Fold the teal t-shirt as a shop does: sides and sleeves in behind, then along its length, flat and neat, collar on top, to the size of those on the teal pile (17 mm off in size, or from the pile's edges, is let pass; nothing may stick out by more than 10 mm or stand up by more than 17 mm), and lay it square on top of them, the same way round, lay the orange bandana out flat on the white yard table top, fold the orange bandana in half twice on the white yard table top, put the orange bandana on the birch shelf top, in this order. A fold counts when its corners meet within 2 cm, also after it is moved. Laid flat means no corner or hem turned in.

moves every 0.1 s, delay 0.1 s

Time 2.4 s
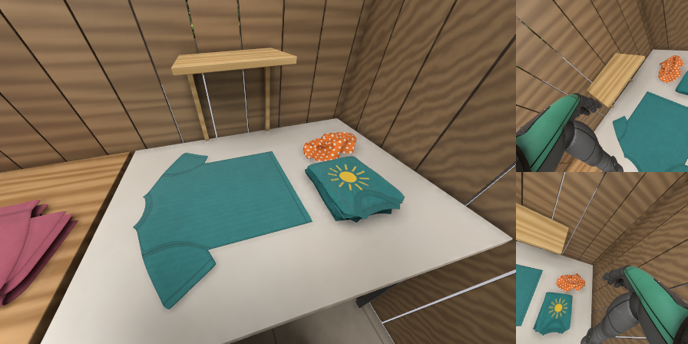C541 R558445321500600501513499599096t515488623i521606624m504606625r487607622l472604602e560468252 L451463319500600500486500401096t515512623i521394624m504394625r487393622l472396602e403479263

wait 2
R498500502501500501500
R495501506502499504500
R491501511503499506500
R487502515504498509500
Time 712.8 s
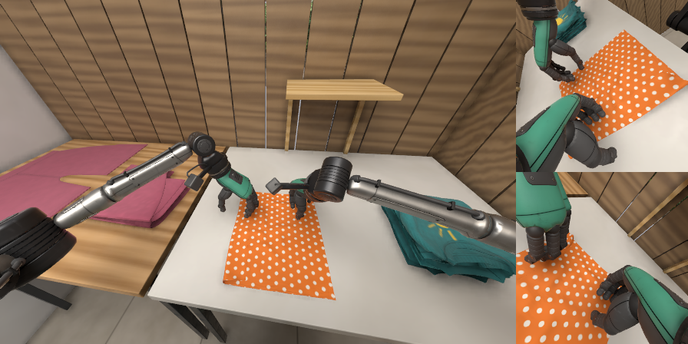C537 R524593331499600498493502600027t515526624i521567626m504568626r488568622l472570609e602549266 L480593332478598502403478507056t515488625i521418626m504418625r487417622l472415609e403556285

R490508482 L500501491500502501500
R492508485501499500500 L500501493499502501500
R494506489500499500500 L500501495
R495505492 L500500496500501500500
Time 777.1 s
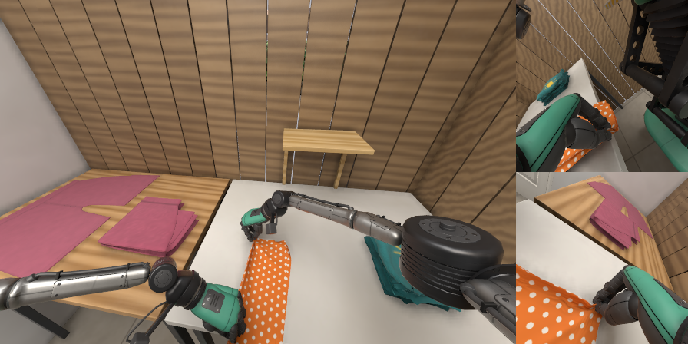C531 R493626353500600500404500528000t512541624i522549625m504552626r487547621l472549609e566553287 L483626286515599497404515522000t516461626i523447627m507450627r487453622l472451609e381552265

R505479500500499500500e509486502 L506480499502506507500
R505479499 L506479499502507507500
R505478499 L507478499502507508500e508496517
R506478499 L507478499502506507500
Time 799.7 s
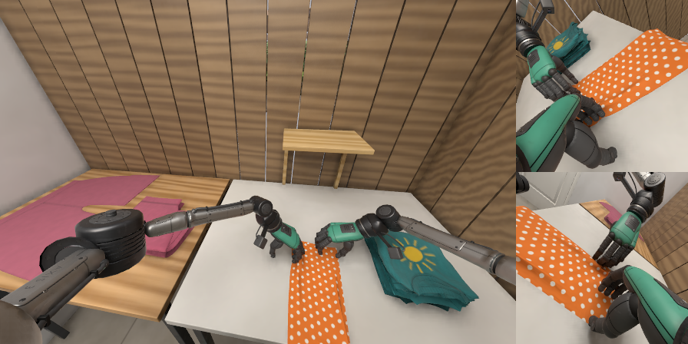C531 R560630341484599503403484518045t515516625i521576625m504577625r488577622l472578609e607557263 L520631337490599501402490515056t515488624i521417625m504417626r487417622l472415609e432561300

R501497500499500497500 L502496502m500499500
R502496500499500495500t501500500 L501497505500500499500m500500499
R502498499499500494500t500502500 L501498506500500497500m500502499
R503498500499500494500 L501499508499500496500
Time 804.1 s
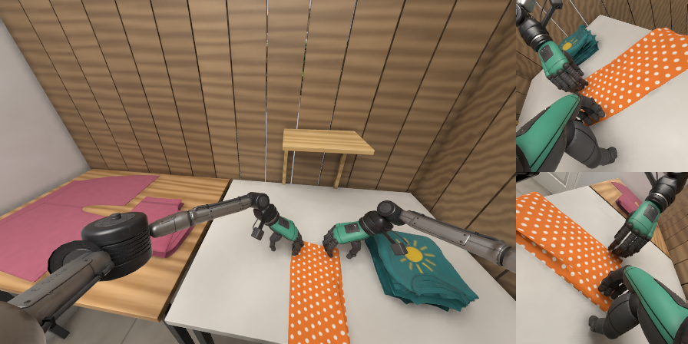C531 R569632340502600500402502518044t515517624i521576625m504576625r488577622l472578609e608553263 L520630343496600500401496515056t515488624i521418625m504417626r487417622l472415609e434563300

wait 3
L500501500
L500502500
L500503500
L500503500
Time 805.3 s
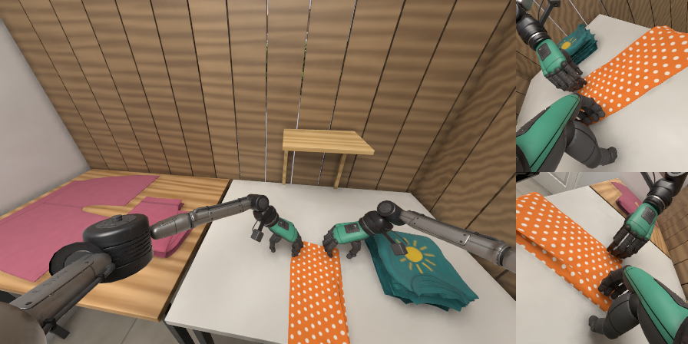C531 R569632340502600500402502518044t515517624i521576625m504577625r488577622l472578609e608553264 L520632343496600501401496515055t515488624i521418625m504418625r487417622l472415609e435564299

L504501499
L504501499
L504501499i500499500
L505501499
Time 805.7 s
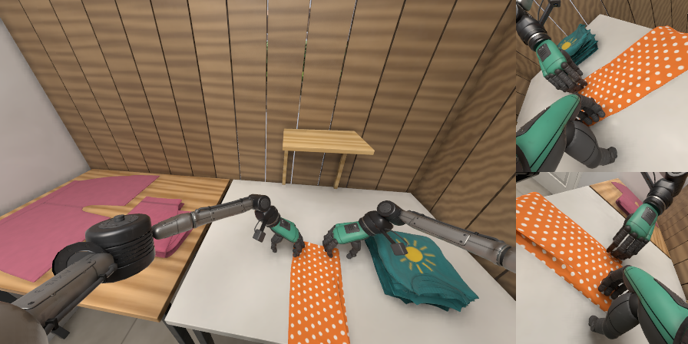C531 R569632340502600500402502518044t515517624i521576625m504577625r488577622l472578609e608553264 L522632343496600500401496515055t515488624i521418625m504419625r487417622l472415609e436564299

L505501499m500498500
L504501499
L503501499m499497501
Li500499501
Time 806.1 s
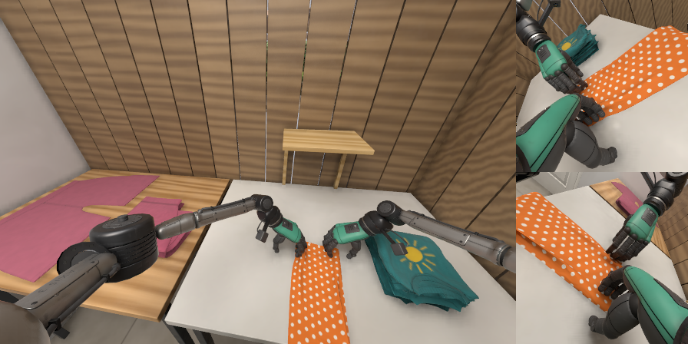C531 R569632340502600500402502518044t515517624i521576625m504577625r488577622l472578609e608553264 L524632342496600500401496515055t515488624i521418625m504418625r487417622l472415609e437564300

L501501500
hold
Lm500498500
hold
L499501500
L499500499i500499499m501499500
L500498499m501500500
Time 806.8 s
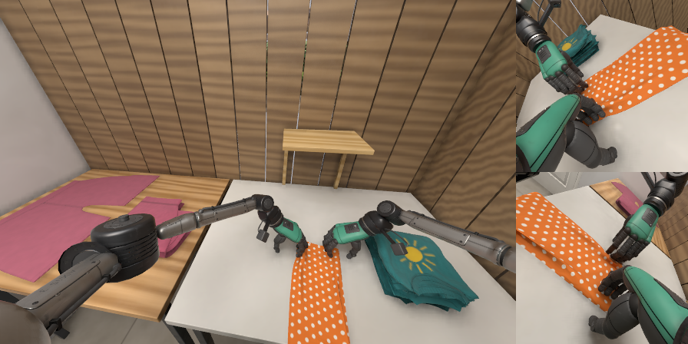C531 R569632340502600500402502518044t515517624i521576625m504577625r488577622l472578609e608553264 L524632342497600500401497515056t515488624i521418626m503416625r487417622l472415609e438564300

L501496499
R500499500 L502495500m500501500
R500497500 L504496500i500501500
R499496500 L505497500m500501500
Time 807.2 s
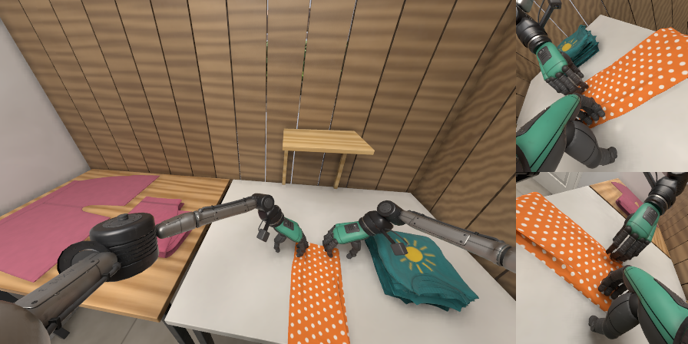C531 R569632340502600500402502518044t515517624i521576625m504577625r488577622l472578609e608553263 L524630342496600501401496515057t515488624i521417625m504416625r487417622l472415609e437563300

R498495500 L506499499m500501500
R495496500 L505502499
R493497501 L504504499
R491499501 L503505500
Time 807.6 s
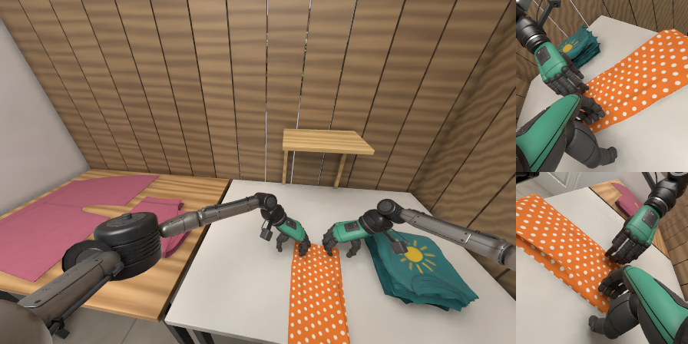C531 R568630340502600500402502518044t515517624i521576625m504577625r488577622l472578609e608552263 L526630342496600500401496515056t515488624i521418625m504417625r487417622l472415609e439563300

R491500501 L502504500
R492502501 L502503499
R495504500
R498505500
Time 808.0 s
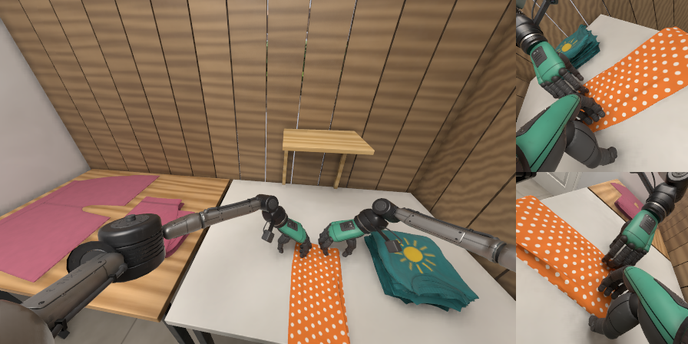C531 R564630340502600500402502518044t515517624i521576625m504577625r488577622l472578609e607552265 L527632342496600500401496515055t515488624i521418625m504419625r487417622l472415609e440564300

R500505500
Li500499501
Lm499498501
R501501500 L499502500
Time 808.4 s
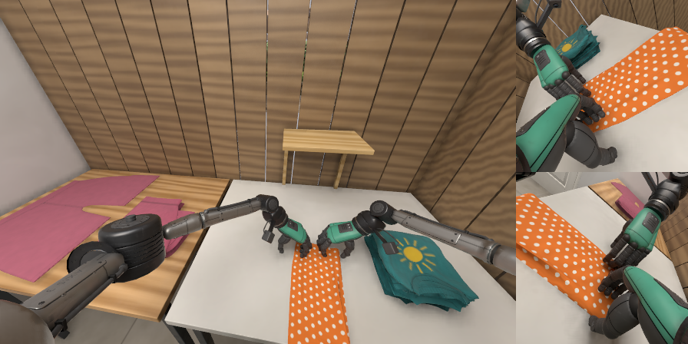C531 R564632340502600500402502518044t515517624i521576625m504577625r488577622l472578609e607553265 L528632342497600501401497515055t515488624i521419625m504419625r487417622l472415609e441564300

R502501500 Li500498500m499498501
R504500500m500499500
R506500499 Lm500498500
R506501499 Li501498500
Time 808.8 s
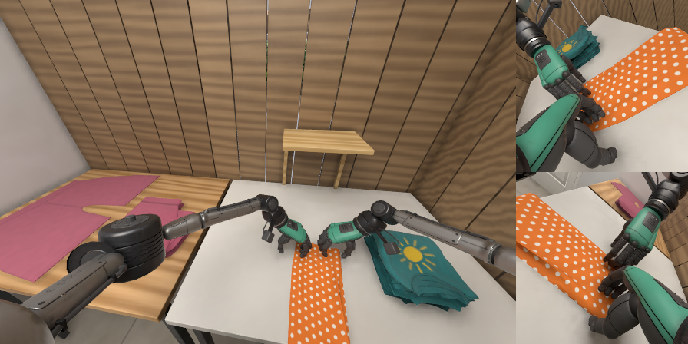C531 R565632340502600500402502518044t515517624i521577625m504577625r488577622l472578609e607553265 L528632342497600501401497515055t515488624i521418626m504418625r487417622l472415609e441564300

R506501499
R506500500
R506500499m500499501
R505501499
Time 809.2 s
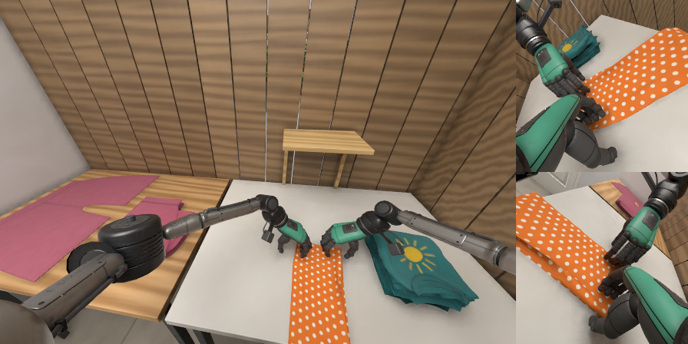C531 R567632340502600500402502518044t515517624i521577625m504576625r488577622l472578609e607554264 L528632342497600501401497515056t515488624i521417626m504417625r487417622l472415609e441564300

R505501499
R504501500e500497502
Lm500499501
hold
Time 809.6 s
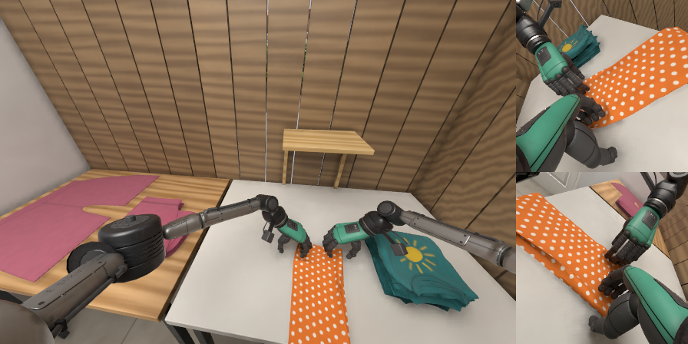C531 R569631340502600500402502518045t515517624i521577625m504577626r488577622l472578609e608553264 L528632342497600501401497515056t515488624i521417626m504417625r487417622l472415609e441564300

hold
R500499500 L500499500m500500501
R500496500m500498499 L499495500i500500499e498494503
R500491500 L498490501
R500486501m500500499 L497486503i499501500m500500499
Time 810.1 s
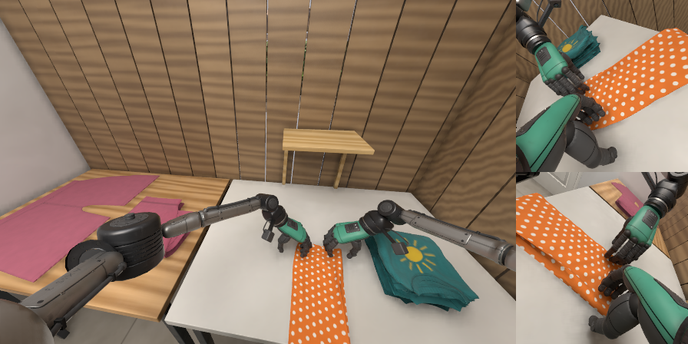C531 R568630340502600500402502518044t515517624i521577625m504575625r488577622l472578609e608552263 L527630342496600500401496515056t515488624i522417625m504417626r487417622l472415609e440563300

R501483503m500501500 L492485507m500501499
R502482506 L488486511
R503485509 L486487515
R504489511 L486489517
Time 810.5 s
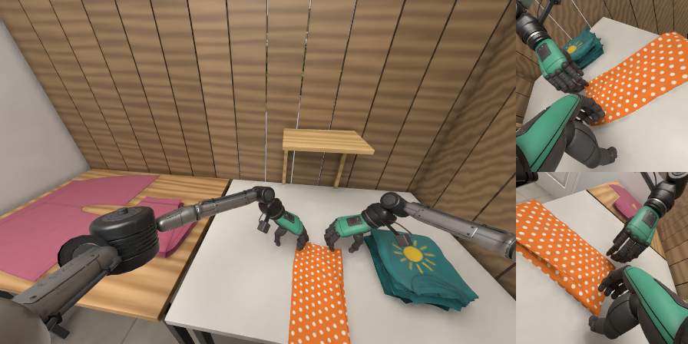C531 R569624341502600500402502518044t515517624i521577625m504576625r488577622l472578609e609550263 L524625345496600501401496515056t515488624i521417625m504418625r487417622l472415609e438561301

R504493513 L486492517
R504494514 L488494517
R504496515 L489495518
R505497516 L491496519
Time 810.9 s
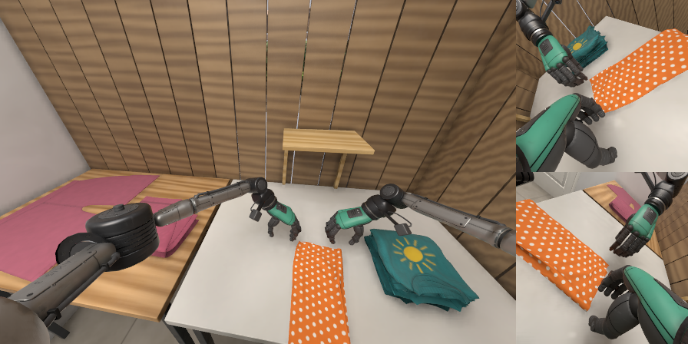C531 R571621346502600500402502518044t515517624i521577625m504576625r488577622l472578609e606549267 L519622352496600500401496515056t515488624i521418625m504418625r487417622l472415609e437559302

R505498517 L492497519
R504498516 L494498517
R503499513 L494498514
R503499509 L496499509
